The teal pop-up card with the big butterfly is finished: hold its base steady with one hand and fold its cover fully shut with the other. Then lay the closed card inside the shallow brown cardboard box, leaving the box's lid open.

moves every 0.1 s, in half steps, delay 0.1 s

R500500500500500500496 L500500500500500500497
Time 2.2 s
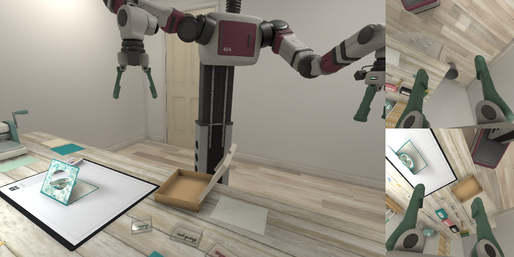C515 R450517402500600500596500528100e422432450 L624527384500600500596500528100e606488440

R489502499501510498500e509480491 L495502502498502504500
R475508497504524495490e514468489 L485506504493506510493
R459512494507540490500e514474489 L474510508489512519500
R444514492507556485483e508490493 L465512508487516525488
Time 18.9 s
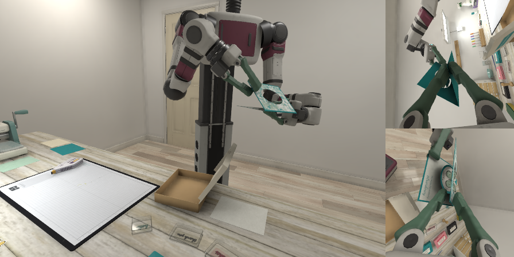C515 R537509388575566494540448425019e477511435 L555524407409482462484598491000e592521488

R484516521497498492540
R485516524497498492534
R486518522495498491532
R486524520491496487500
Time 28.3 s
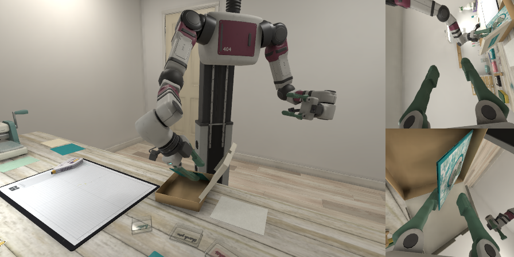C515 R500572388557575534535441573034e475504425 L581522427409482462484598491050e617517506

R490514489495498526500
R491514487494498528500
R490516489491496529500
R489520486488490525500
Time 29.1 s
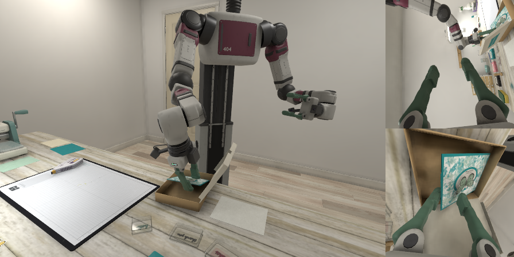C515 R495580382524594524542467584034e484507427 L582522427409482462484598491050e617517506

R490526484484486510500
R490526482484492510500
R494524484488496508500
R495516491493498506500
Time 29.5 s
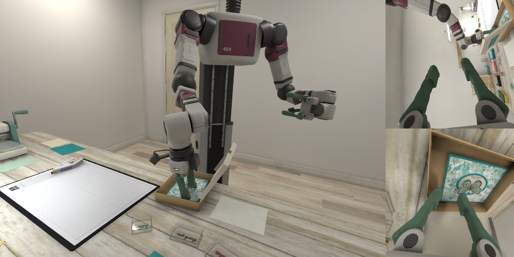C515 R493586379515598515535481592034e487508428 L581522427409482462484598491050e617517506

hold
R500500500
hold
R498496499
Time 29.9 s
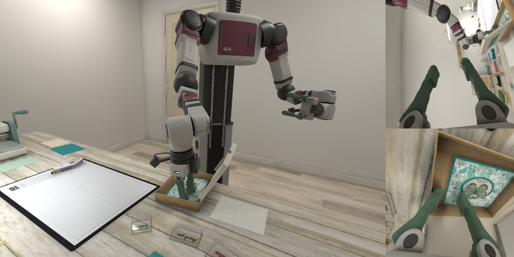C515 R492588378512599512534485593034e488507427 L581522427409482462484598491050e617517506

R496476494
R493452490500500500512
R492432490
R491424491503500499521
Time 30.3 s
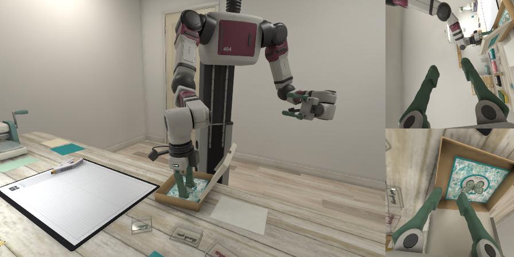C515 R491580376512599511534485593034e486508429 L582522427409482462484598491050e617517506

R490430493
R494446495
R496470498
R500490500
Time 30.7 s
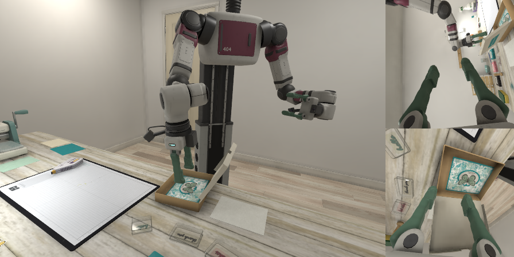C515 R489567375512599512534485593055e481509430 L581522427409482462484598491050e617517506

R500500500500500500500
hold
hold
R502500501
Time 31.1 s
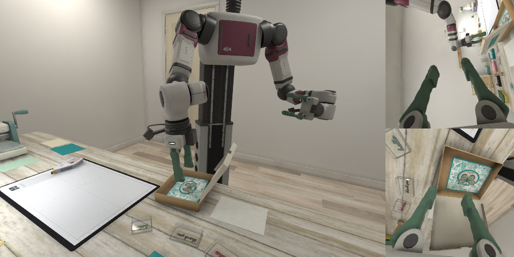C515 R489566375512599512534484593055e480508430 L582522427409482462484598491050e617517506

hold
hold
hold
hold
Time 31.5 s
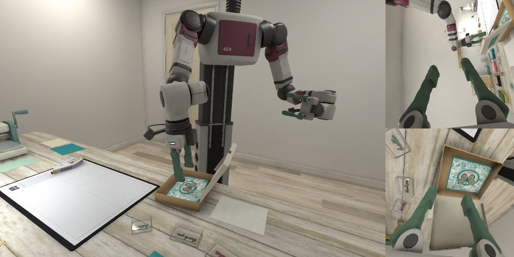C515 R489566375512599512534484593055e480508430 L582522427409482462484598491050e617517506

done
